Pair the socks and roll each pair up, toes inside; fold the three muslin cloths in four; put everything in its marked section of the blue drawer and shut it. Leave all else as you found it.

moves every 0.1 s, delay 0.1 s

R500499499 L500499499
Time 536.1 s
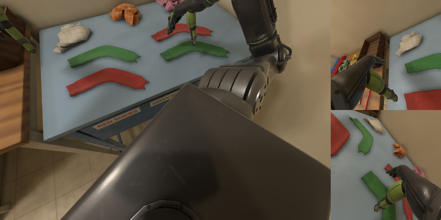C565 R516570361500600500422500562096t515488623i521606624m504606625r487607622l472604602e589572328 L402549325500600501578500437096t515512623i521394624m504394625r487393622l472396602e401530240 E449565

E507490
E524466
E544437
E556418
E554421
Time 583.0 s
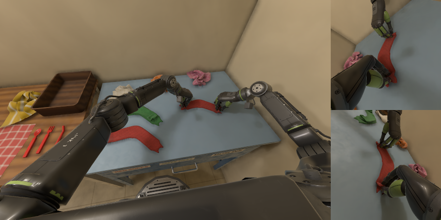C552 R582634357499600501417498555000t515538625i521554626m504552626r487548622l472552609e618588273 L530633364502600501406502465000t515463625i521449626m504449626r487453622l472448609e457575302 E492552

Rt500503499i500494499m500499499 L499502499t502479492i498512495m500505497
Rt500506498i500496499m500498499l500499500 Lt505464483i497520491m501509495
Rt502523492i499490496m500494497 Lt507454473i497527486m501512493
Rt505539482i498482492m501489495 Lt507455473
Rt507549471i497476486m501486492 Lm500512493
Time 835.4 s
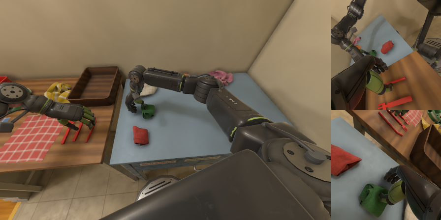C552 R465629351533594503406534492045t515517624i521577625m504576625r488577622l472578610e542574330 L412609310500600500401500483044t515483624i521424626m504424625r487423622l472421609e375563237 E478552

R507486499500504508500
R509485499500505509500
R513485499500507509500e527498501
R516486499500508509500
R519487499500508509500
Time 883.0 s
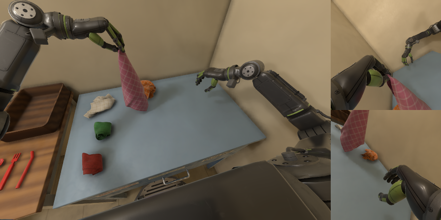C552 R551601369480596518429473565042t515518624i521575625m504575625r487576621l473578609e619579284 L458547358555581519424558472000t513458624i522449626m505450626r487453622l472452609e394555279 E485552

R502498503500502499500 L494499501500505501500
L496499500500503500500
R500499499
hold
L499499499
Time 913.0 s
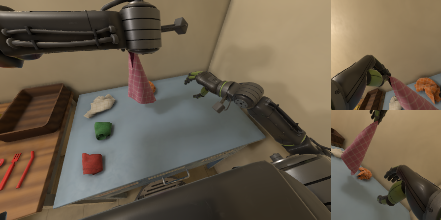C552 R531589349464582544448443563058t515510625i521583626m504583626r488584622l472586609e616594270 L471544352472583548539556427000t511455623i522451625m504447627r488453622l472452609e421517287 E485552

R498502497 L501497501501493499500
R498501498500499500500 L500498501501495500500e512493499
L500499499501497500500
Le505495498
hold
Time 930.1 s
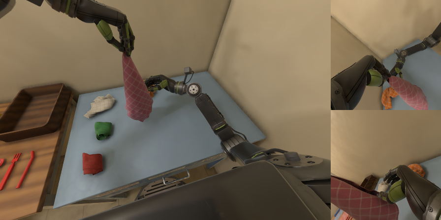C552 R479592357405513471471500596035t514522624i521572626m504572625r488573622l472575609e572616290 L471541339519598510412522458000t510454623i521453625m504447627r488453622l472452609e394528274 E485552

R491499496
R491498496501501500500
R491498496
R490498497500501500500
R490498498
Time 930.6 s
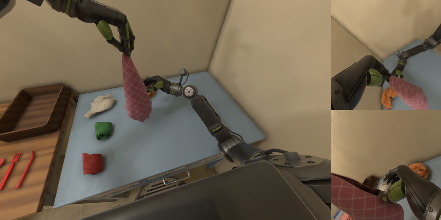C552 R474592356405514473472500596035t514522624i521572626m504572625r488573622l472575609e570617290 L471541339519598510412522458000t510454623i521453625m504447627r488453622l472452609e394528274 E485552

R491499498
R492499498
R493498498
R494498498
R496499498
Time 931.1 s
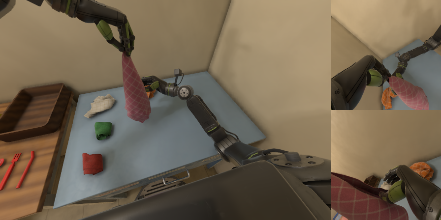C552 R469591355405514473473500596035t514522624i521572626m504572625r488573622l472575609e566617290 L471541339519598510412522458000t510454623i521453625m504447627r488453622l472452609e394528274 E485552

R497499499
R498499499
hold
hold
hold
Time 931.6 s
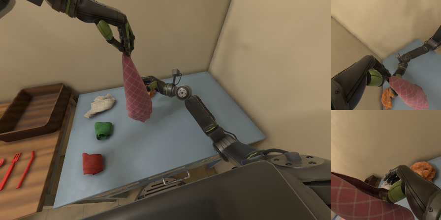C552 R468591355405514473473500596035t514522624i521572626m504572625r488573622l472575609e565618291 L471541339519598510412522458000t510454623i521453625m504447627r488453622l472452609e394528274 E485552

hold
hold
hold
hold
hold
R501499498t501505500i500494500m500495500r500495500l500495500
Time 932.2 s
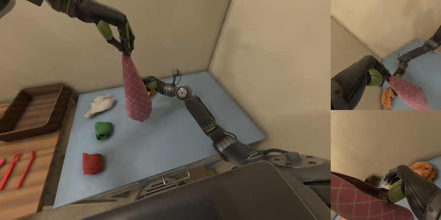C552 R468592355405514473473500596035t514522624i521572626m504572625r488573622l472575609e565618291 L471541339519598510412522458000t510454623i521453625m504447627r488453622l472452609e394528274 E485552

R501499497
R501499496i500494500m500495500r500495500l500495500
Rt500504500i500494500m500495500r500495500l500495500
R500499497i500494500m500495500r500495500l500495500
R500498497t500503500i500494500m500495500r500495500l500495500
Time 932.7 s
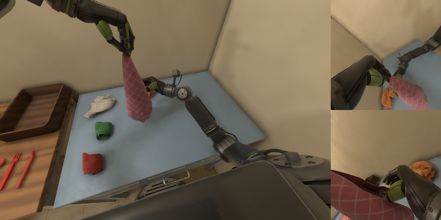C552 R468592354405514473473500596021t515528624i521563626m504565625r488565622l472568609e565618290 L471541339519598510412522458000t510454623i521453625m504447627r488453622l472452609e394528274 E485552

R501499496t500504500i500493500m500495500r500495500l500495500
R501499497i500493500m500495500r500495500l500495500
R501499497t500504500i500493499m500495500r500495500l500495500
R501498497t500504500i500493499m500495500r500495500l501495500
R501499497t500504500i500494499m500495500r500495500l501495500
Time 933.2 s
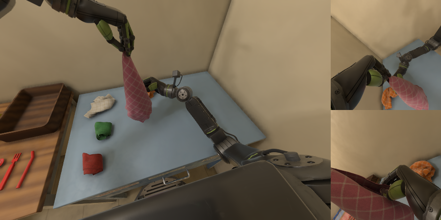C552 R468592353405514473473500596005t515534624i521552625m504556626r488557622l472559609e566618289 L471541339519598510412522458000t510454623i521453625m504447627r488453622l472452609e394528274 E485552

R500499497t500504500i500495499m500494500r500495500l500495500
R500499497t500504500i500496499m500494500r500494500l500495500
Rt500505500m500494500r500494500l500495500
Rt500506500m500495500r500495500l500495500
Rt500508499
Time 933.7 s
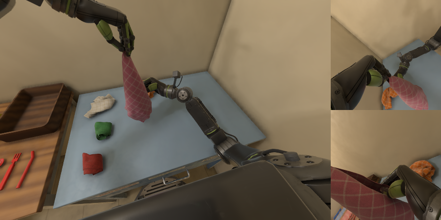C552 R468592352405514473473500596000t515536625i522550626m504549626r488549622l472552609e566619289 L471541339519598510412522458000t510454623i521453625m504447627r488453622l472452609e394528274 E485552

Rt500512497i499494498m501496498
Rt503528488i498484493m501491495
Rt505542477i496476488m502487492
Rt506545473i497474486m502487492
hold
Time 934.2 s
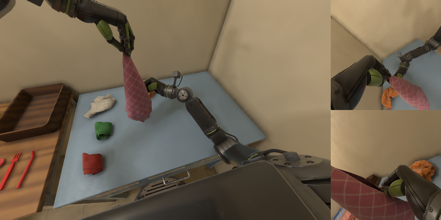C552 R468592352405514473473500596000t515541625i520550626m503546625r488547622l472549609e566619289 L471541339519598510412522458000t510454623i521453625m504447627r488453622l472452609e394528274 E485552

Rt506541474
hold
hold
hold
Ri495473485
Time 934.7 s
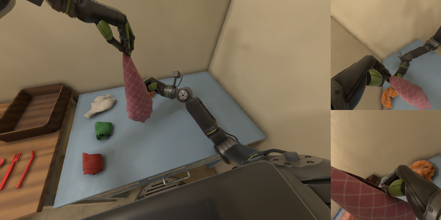C552 R468592352405514473473500596000t515543624i522551626m503546625r488547622l472549609e566619289 L471541339519598510412522458000t510454623i521453625m504447627r488453622l472452609e394528274 E485552

hold
hold
hold
hold
hold
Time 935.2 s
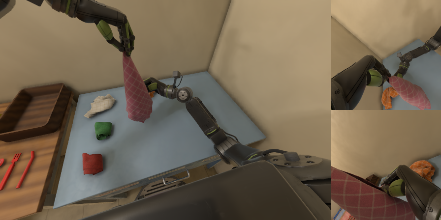C552 R468592352405514473473500596000t516544623i523551626m503546625r488547622l472549609e566619289 L471541339519598510412522458000t510454623i521453625m504447627r488453622l472452609e394528274 E485552

hold
hold
hold
hold
hold
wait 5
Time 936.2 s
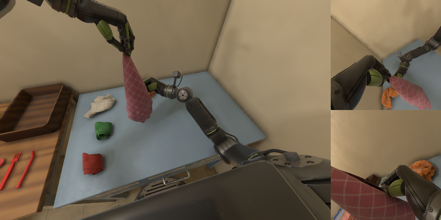C552 R468592352405514473473500596000t516544623i523551626m503547625r488547622l472549609e566619289 L471541339519598510412522458000t510454623i521453625m504447627r488453622l472452609e394528274 E485552

R502498499500500499500
R504498499501500498500 L500499498500501500500
R507497499502500497500 L499500497500503500500
R509496499502501495500 L498501497500504500500
R511495499503501493500 L497501496500505500500
R513495499504501492500 L496501495500506500500
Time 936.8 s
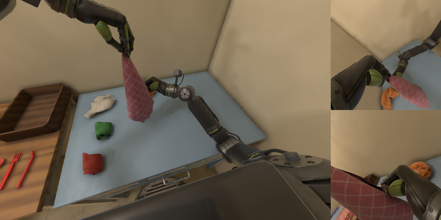C552 R471591352405519474473499596000t516544623i523551626m503547625r488547622l472549609e569617290 L470542339520598509410522461000t510454623i521453625m504447627r488453622l472452609e394529275 E485552

R516493499505501490500 L495502495500508500500
R519493499505501488500 L494502495500509500500
R520492499505501488500 L495503495500510500500
R519491498505501488500 L495504495500510500500
R518491497506501487500 L495505495500510501500
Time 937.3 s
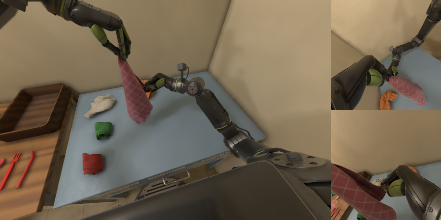C552 R481588352411541479475496597000t516544623i523551626m503547625r488547622l472549609e578611295 L467544336521598505405522477000t509454623i521453625m504447627r488453622l472452609e394534276 E485552

R518490497506501487500 L495505495500510500500
R518490497506501487500 L496506495500510500500
R517489497506501487500 L496506495500510500500e504503505
R516489497505501488500 L497507496500510500500e504503504
R516488496505501488500 L497508496500510500500
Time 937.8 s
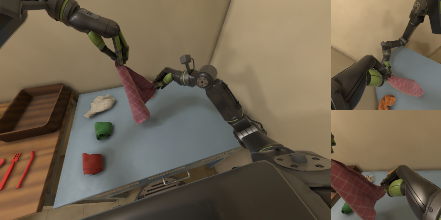C552 R491584352423563487476491597000t516544623i523551626m503547625r488547622l472549609e586602300 L465547334521598502402521495000t509454622i521453625m504447627r488453622l472452609e396536278 E485552

R516488496506501487500 L497508496499510501500
R515487496506501487500i495472485 L498508497500510500500
R514487496505501487500 L499509497500510500500
R514487495505502487500 L499509497500510500500
R513486495506501488500 L499509497500510500500
